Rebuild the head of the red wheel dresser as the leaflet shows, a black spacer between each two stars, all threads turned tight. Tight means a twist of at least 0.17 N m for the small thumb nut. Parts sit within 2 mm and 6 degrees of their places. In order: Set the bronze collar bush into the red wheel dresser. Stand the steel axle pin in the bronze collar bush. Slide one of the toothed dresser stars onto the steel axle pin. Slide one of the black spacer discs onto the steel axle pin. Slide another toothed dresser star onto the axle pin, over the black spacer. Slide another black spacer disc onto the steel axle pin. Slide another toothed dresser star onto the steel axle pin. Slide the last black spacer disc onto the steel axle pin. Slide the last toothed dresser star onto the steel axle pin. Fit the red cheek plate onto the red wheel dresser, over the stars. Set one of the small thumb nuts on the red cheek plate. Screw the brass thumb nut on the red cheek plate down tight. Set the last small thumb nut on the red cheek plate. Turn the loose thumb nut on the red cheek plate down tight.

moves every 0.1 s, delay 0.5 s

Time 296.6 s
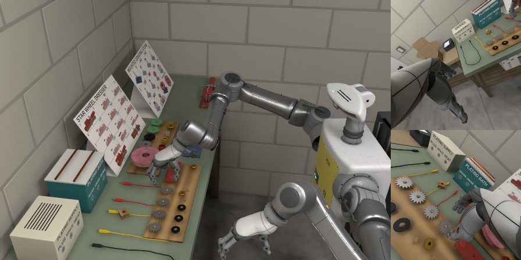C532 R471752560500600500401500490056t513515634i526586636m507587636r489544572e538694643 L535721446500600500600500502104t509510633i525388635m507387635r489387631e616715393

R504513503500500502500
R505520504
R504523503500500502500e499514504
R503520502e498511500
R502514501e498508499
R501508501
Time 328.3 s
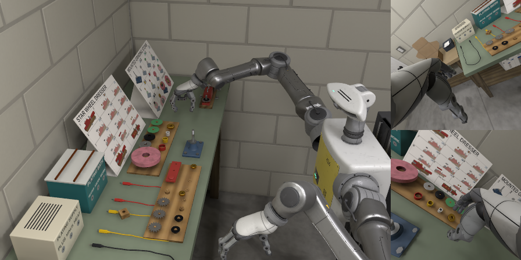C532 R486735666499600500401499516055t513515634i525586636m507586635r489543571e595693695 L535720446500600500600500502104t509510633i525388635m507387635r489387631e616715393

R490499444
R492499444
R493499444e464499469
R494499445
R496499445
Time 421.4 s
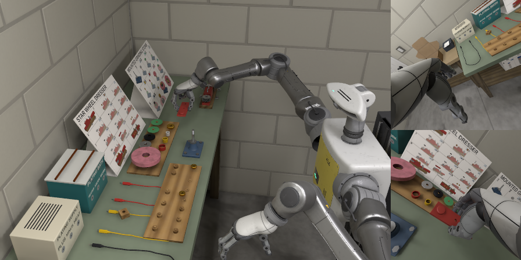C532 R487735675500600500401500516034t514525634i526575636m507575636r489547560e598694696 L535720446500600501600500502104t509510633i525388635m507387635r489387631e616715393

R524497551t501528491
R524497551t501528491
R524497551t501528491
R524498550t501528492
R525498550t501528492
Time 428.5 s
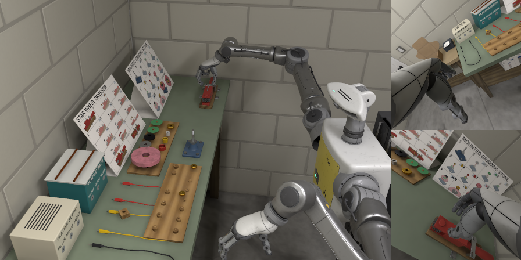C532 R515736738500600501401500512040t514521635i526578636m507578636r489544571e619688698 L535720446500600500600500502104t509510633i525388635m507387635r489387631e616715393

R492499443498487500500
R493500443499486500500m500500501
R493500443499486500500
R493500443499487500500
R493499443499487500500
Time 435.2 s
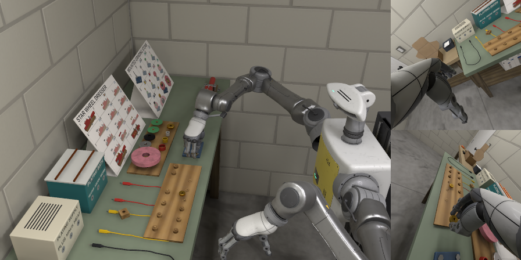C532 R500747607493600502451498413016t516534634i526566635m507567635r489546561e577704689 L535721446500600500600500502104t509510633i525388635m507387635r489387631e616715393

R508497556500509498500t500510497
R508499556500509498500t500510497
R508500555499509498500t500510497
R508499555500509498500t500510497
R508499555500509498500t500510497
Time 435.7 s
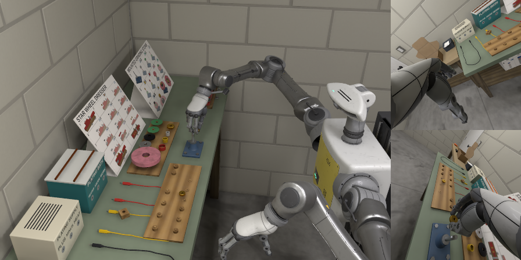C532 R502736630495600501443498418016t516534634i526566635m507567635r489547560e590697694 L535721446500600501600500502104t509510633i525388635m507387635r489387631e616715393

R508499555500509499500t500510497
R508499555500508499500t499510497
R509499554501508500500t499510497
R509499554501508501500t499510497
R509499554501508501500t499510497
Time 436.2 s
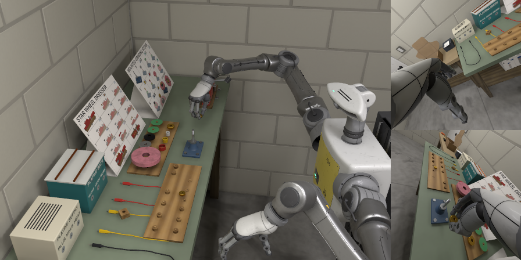C532 R506735660499600500430499428016t516534634i526566635m507567635r489547560e606692698 L535720446500600501600500502104t509510633i525388635m507387635r489387631e616715393

R509499554502507501500t499510497
R509500554502507501500t499510497
R508499554502508501500t499510497
R509499554502508501500t499510497
R509499554502507501500t499510497
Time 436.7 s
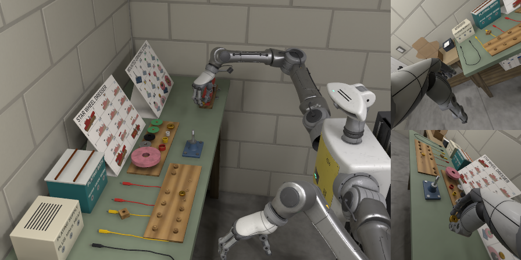C532 R510735689498600500420499440016t516534634i526566635m507567635r489547560e615689698 L535720446500600500600500502104t509510633i525388635m507387635r489387631e616715393

R509499554501507501500t499510497i498493498
R508499554501508501500t499510497e480508500
R508500553502508501500t499510497
R507506546502507501500t499510497
R506515538502505501500t499511497
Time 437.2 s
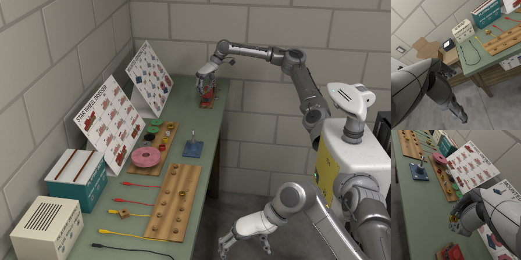C532 R514735722496600502412498452016t516534634i526566635m507566635r489547560e614691699 L535720446500600500600500502104t509510633i525388635m507387635r489387631e616715393

R503519522502503500500t499511497i499494498
R501519507t499511497
R501511499t499511497
R501502498t499511497
Rt498511497
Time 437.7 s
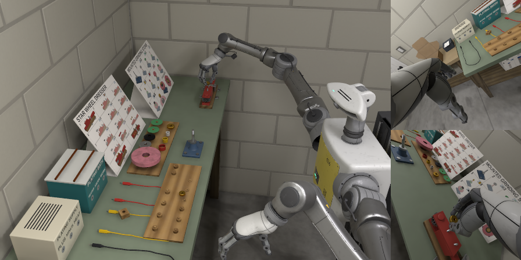C532 R517738747495600503407496463016t516533634i525566635m507566635r489547560e605695698 L535720446500600500600500502104t509510633i525388635m507387635r489387631e616715393

Rt498511497
Rt498511497
Rt498511497
R501498498t498511497
R501498497t498511497
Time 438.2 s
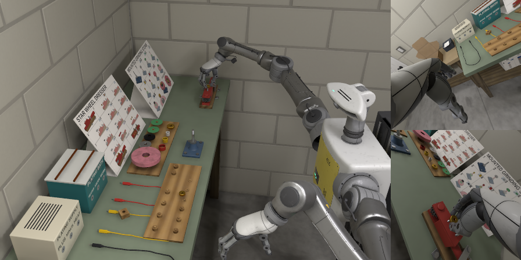C532 R518744751495600505407497464016t516533634i525566635m507566635r489547560e602699698 L535720446500600500600500502104t509510633i525388635m507387635r489387631e616715393

R501498497t498511497
Rt498511497
Rt498511497
Rt498511497
R501499499t498511497
R501501499t498511497
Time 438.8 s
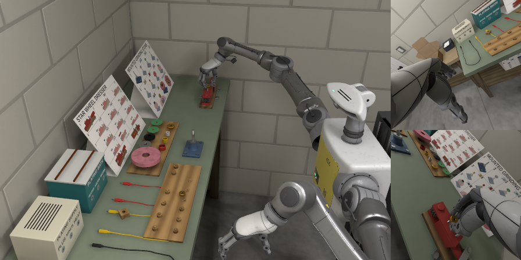C532 R517744751495600505407497464016t516533634i525566635m507566635r489547560e602699698 L535720446500600500600500502104t509510633i525388635m507387635r489387631e616715393

R501503499t497511497
R501503499t497511497
R501502499t497511497
Rt497511497
Rt497511497
Rt497511497
Rt497511497
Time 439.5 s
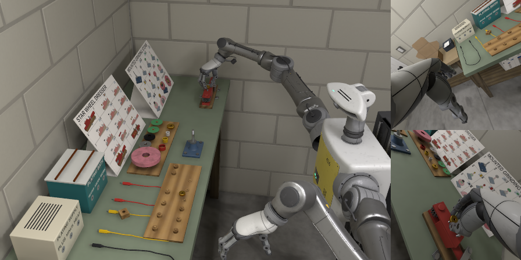C532 R517745750495600505407497464016t516533634i525566635m507566635r489547560e602699698 L535720446500600500600500502104t509510633i525388635m507387635r489387631e616715393

Rt497511497
R501499499t497511497
R501502499t497511497
R501505499t497511497
R501504499500503500500t497511497
R501501499500506500500t496510497
R501501499500511500500t496510498
R501501500500515500500t496510498
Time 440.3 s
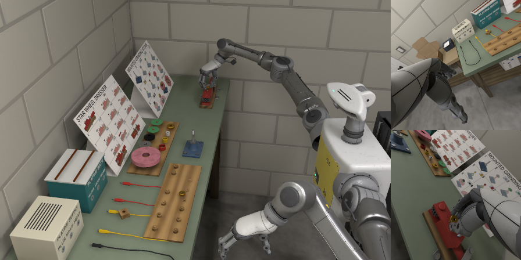C532 R517746750495600505407497464016t516533634i525566635m507566635r489547560e602699698 L535720446500600500600500502104t509510633i525388635m507387635r489387631e616715393

R501500499500516500500t496511497
R501500499500517501500t496511497
R501501500500518501500t496511497
R501500500500518500500t496511497
R500500500501517500500t496511497i499495499
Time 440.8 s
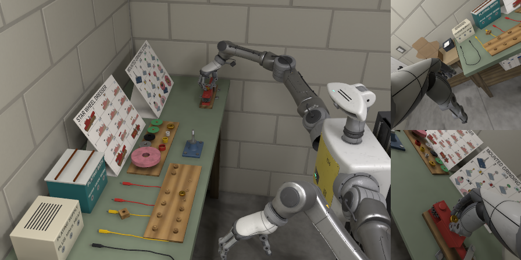C532 R517748750496600505404497473016t516533634i525565635m507566635r489547560e606698699 L535720446500600500600500502104t509510633i525388635m507387635r489387631e616715393

R500501500501516501500t496511497
R501500499500513501500t496511497
R500500499500509500500t497509497i500496499m500497499
R500501500500505500500t499503499i500498499m500499499
Rt500499500i500501500m500500499
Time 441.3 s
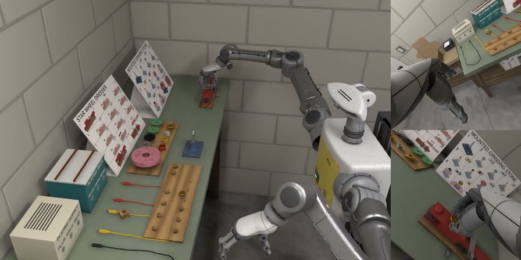C532 R517748750498600506400497504016t516533634i525565635m507566635r489547560e615693699 L535720446500600500600500502104t509510633i525388635m507387635r489387631e616715393

Rm500501500
Ri500501500m500501500
Rt500499500i500501500m500502501
Rt500498500i500503500m500503500
Rt499496500i500504500m500504500
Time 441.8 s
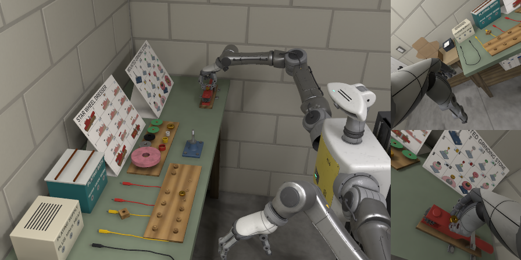C532 R517748750499600507403497525017t516532634i526565635m507566635r489547560e618691699 L535720446500600500600500502104t509510633i525388635m507387635r489387631e616715393

hold
Rt500499500i500503500m500502500r500498504
Rt500501500i500502500m500502501r500497507
R502499500498500500500i500502500r500497507
R502499500496500499500r500499506
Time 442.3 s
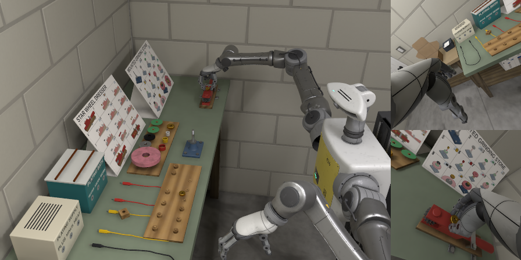C532 R517748750499600507403497525022t515530634i526567635m507568635r489547560e618691699 L535720446500600500600500502104t509510633i525388635m507387635r489387631e616715393

R501499500496500499500r500500504
R500499500496500499500r500500503
R501499500
R502499499499500500500
hold
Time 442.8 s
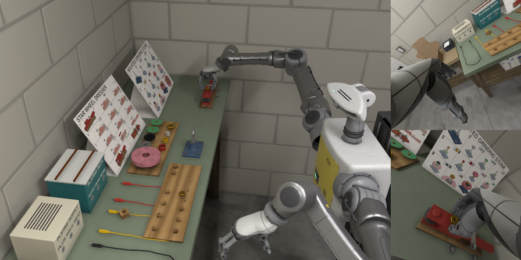C532 R517748750499600506403497525028t515528634i526572635m507572635r489544567e618691699 L535720446500600500600500502104t509510633i525388635m507387635r489387631e616715393

R501498499
hold
hold
R501499500
hold
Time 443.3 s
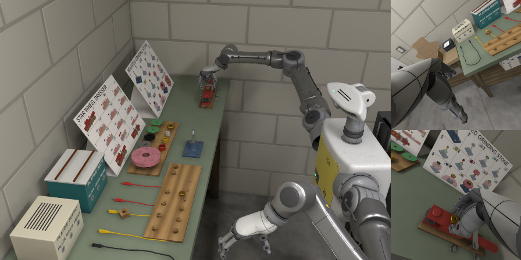C532 R517749750500600500403500525028t515528634i526572635m507573636r489543571e616692699 L535720446500600500600500502104t509510633i525388635m507387635r489387631e616715393

hold
hold
R500499494
R500499488
R507498486
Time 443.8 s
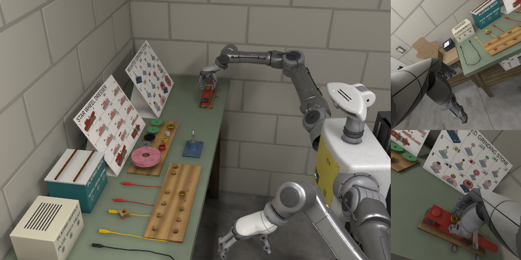C532 R517749751500600500403500525028t515528634i526572635m507573636r489543571e615692699 L535720446500600500600500502104t509510633i525388635m507387635r489387631e616715393

R514498490
R516498509
R511499527m500493498
R494500527m499488497
R478500516i498493499m500492497
R476500491m500499500
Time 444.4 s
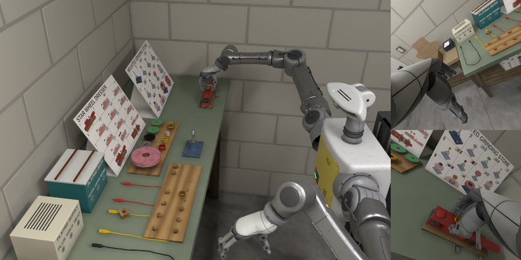C532 R518749747500600500403500525029t515528634i526573635m507574636r489543571e618690699 L535720446501600500600499502104t509510633i525388635m507387635r489387631e616715393

R487499472i500499500m500502501
R508498469
R525497482t502510499i500501500
R527498508t501504499
R516500528t500501500
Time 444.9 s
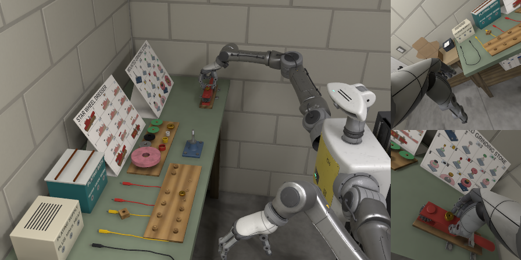C532 R516748755500600499403500525027t515528634i526573635m507571635r489543571e612695699 L535720446500600500600500502104t509510633i525388635m507387635r489387631e616715393

R494502529m499489497
R478501517i498494499m500492497e465520502
R476500491m500499499
R486497471i500499500
R509498469m500502501
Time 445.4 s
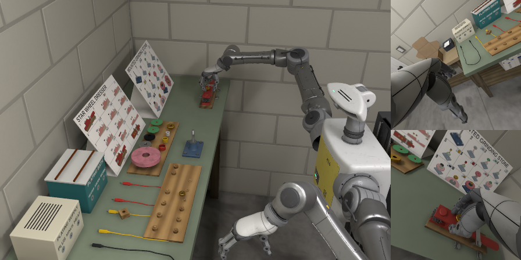C532 R520748747500600501403500524032t515529634i526573635m508582638r489543571e620689699 L535721446500600501600500502104t509510633i525388635m507387635r489387631e617715393

R525498482t502510498
R526499508t501504499
R515500528t500501500
R495501529t500499500m499490497
R478500517m499493498
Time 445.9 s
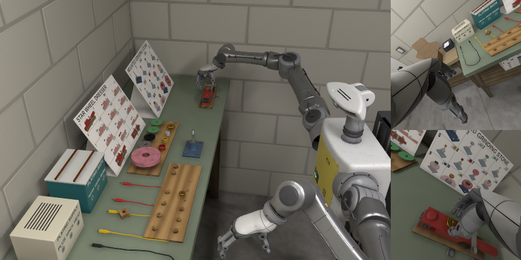C532 R514749751501600500403501525036t514520635i525572635m507572635r489543571e613694699 L534720447500600500600500502104t509510633i525388635m507387635r489387631e616715394

R476499491m500499500
R487498471
R509497468
R525498482t502510499
R526499508t501504500
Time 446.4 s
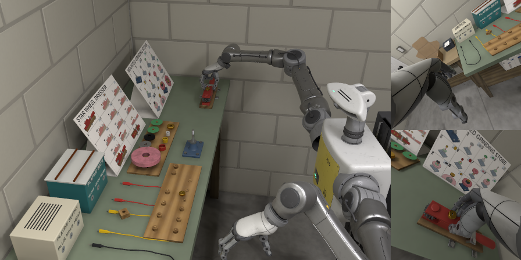C532 R519748754500600500403500524029t515529634i526575636m507573635r489543571e615692699 L535721446500600500600500502104t509510633i525388635m507387635r489387631e616715393

R516500528t500501500
R495502529t500499500m499490497
R478501517m499493498
R476499491m500499499
R487498471m500501500
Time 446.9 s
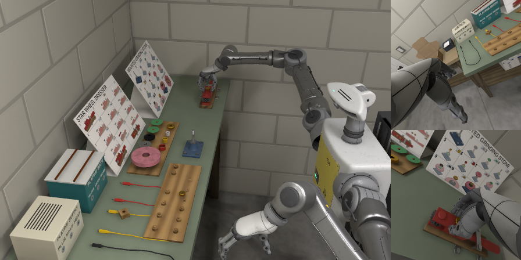C532 R518748746500600501403500525029t515528634i526573635m507575636r489543571e619690699 L535721446501600500600499502104t509510633i525388635m507387635r489387631e616715393

R509497468
R525497482t502510499m500501501
R527499508t501504500
R515501528t500501500
R495502529m499490497
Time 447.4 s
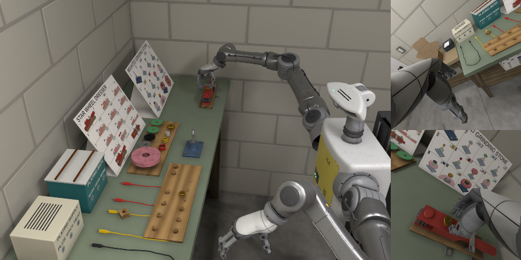C532 R514749754500600500403501525031t514525634i526573635m507571635r489543571e611695699 L534720447500600500600500502104t509510633i525388635m507387635r489387631e616715394

R478500517m499492498e465519501
R476499491m500498499
R486497470m500501500
R509497468
R525498482t502510499m500501501
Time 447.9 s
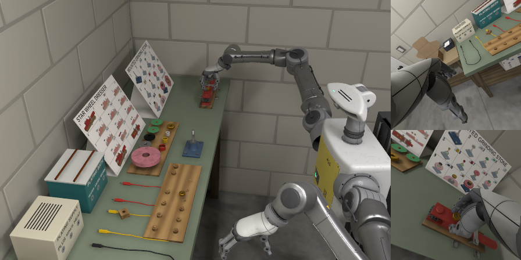C532 R520748750500600500403500524032t515529634i527578636m507578637r489543571e618690699 L535721445500600501600500502104t509510633i525388635m507387635r489387631e617715393

R527499509t501504500
R516501528t500501500
R494502529t500499500m499490497
R478500517m500493498
R477499490m500499500
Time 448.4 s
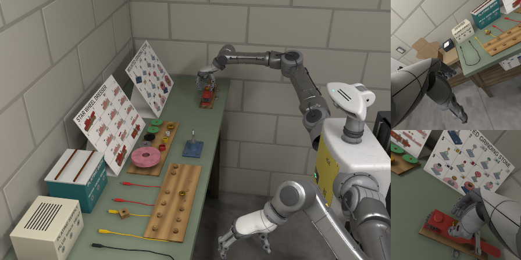C532 R515749747500600500403500525031t514526634i526573635m507572635r489543571e616692699 L535720447500600500600500502104t509510633i525388635m507387635r489387631e616715394

R487498470
R508497468m500501500
R525498482t502510499
R527499509t501504500
R516500528t500501500
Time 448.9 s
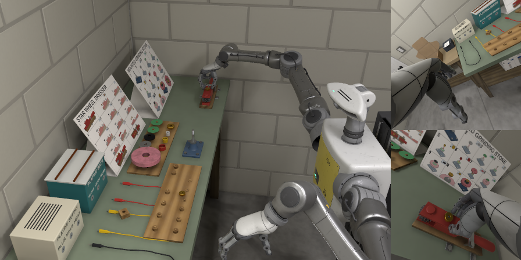C532 R516749755500600499403500524027t515529634i526573635m507572635r489543571e611694699 L535720447500600500600500502104t509510633i525388635m507387635r489387631e616715393

R495502529m499490498
R478501516m499493498
R476499490m500499500
R487498471m500501500
R509497468
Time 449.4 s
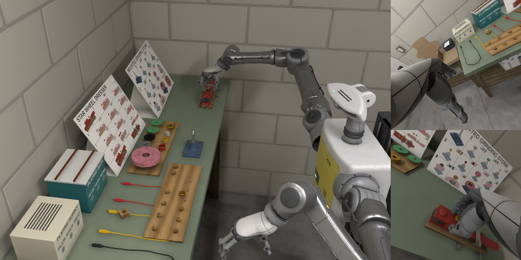C532 R520748747500600500403499524031t515529634i526572635m508581637r489543571e619689698 L535721446500600501600500502104t509510633i525388635m507387635r489387631e617715393

R525498482t502510499
R526499508t501504499
R516500528t500501500
R495501529t500499500m499491498
R478500517m499493498e465518501
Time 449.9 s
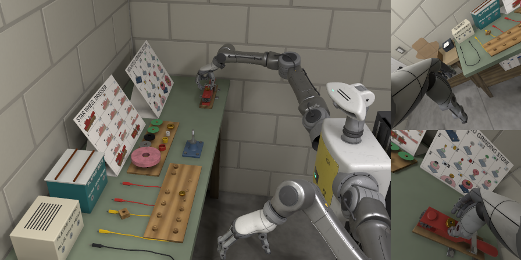C532 R514749751501600500403501525036t514520635i526573635m507572635r489543571e612694699 L534720447500600500600500502104t509510633i525388635m507387635r489387631e616715394

R477500490m500499500e482507500
R486498472e504495499
R503497479
R514497497t502510499
R513500506t501509499
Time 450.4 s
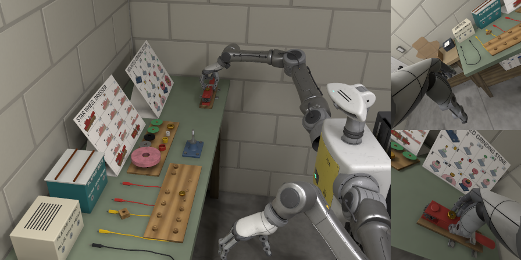C532 R519748754500600500403500524029t515529634i526575636m507573635r489543571e615692699 L535721446500600500600500502104t509510633i525388635m507387635r489387631e616715393

R506500503t501503499
Rt500499500
hold
hold
hold
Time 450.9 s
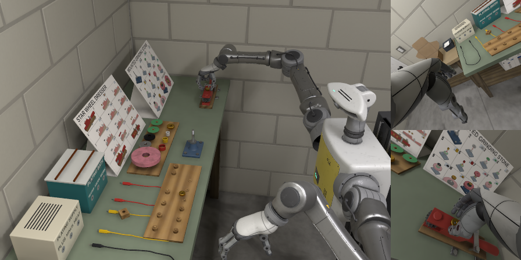C532 R516748750500600500403500525029t515527634i526573635m507572635r489543571e615692699 L535721446500600501600500502104t509510633i525388635m507387635r489387631e616715393

R500499494
R500500488
R507499486
R514498490
R516498509
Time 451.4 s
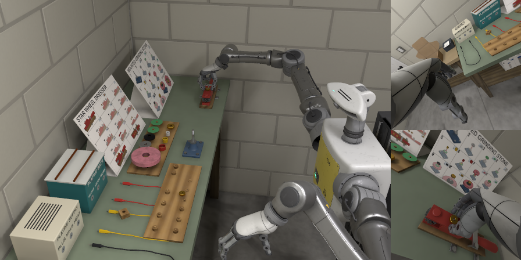C532 R517748750500600500403500525027t515529634i526573635m507572635r489543571e615691699 L535720446500600500600500502104t509510633i525388635m507387635r489387631e616715393

R511499527
R494500528m499488497
R478500516m499491498
R476500491i499496499m500499500
R487499471
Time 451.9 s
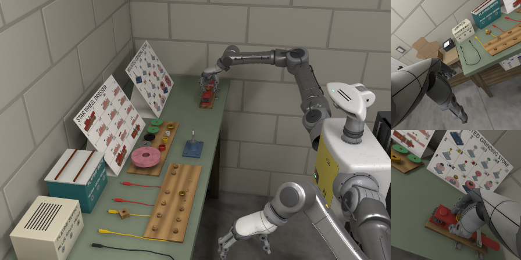C532 R520748746500600500403500525032t515529634i526573635m508581637r489543571e620689699 L535720446500600500600499502104t509510633i525388635m507387635r489387631e616715393

R508497470
R525497482t502509499i500501500m500501500
R526499508t501503499m500501500
R515500528t500501500
R495501529m498490497
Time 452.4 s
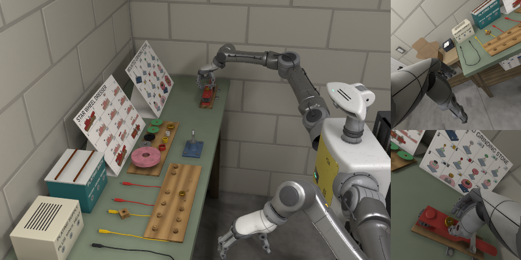C532 R514749753501600500403501525033t514522635i526572635m507571635r489543571e611694699 L534720447500600500600500502104t509510633i525388635m507387635r489387631e616715394

R479501517i499495500m499491498
R476500491i499496500m500498500
R486498471i500499500m500501501
R508498469
R525498482t502509499
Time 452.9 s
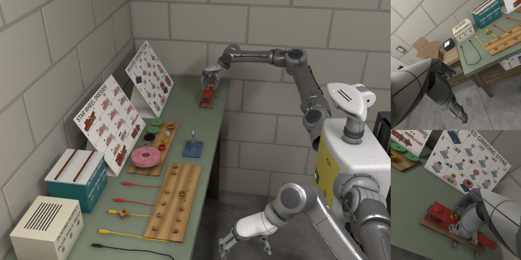C532 R520748752500600500403500524032t515529634i527579636m507575636r489543571e618690699 L535721446500600501600500502104t509510633i525388635m507387635r489387631e617715393

R527498509
R516500529t500501500m500497499
R494501529m499489497
R478500516t500499500i498494499m500492497
R476499490m500499500
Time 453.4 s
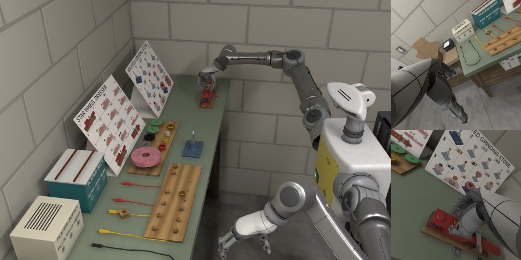C532 R517749746500600500403500525029t515528634i526572635m507572636r489543571e616691699 L535721446501600500600499502104t509510633i525388635m507387635r489387631e616715394

R487498471
R508498469
R525498482t502509499m500501500
R527498509t501503500
R516500529t500501500
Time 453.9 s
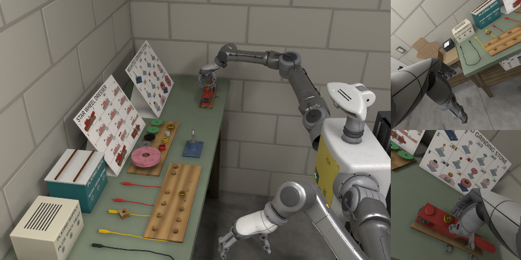C532 R515749755500600499403500525027t515529634i526573635m507571634r489543571e611694699 L535720447500600500600500502104t509510633i525388635m507387635r489387631e616715393

R495501529m499489497
R479500517m500492498e465515500
R476500491m500499500
R485497472
R503498479
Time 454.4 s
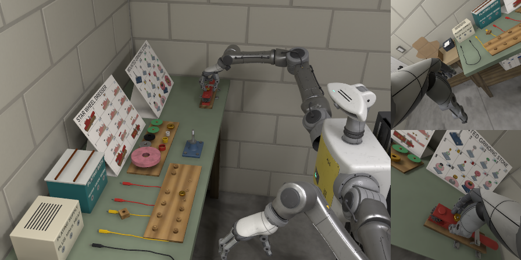C532 R520748749499600500403499524033t515529634i526574636m508582637r489543571e620689698 L535721446500600501600500502104t509510633i525388635m507387635r489387631e617715393

R514498497t502509499
R513499506t501507499
R506500504t500502499
hold
Rt500498500
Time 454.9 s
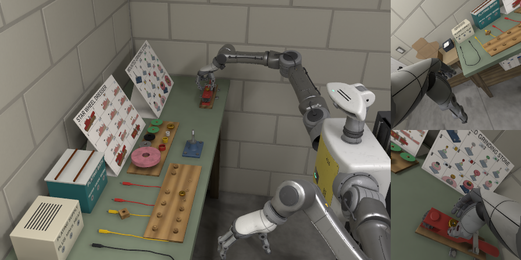C532 R514749749500600500403501525034t514522635i526573635m507572635r489543571e612693699 L535720447500600500600500502104t509510633i525388635m507387635r489387631e616715394

hold
hold
hold
Rt500501500i500499500m500498500
Rt501504500i500495500m500495500
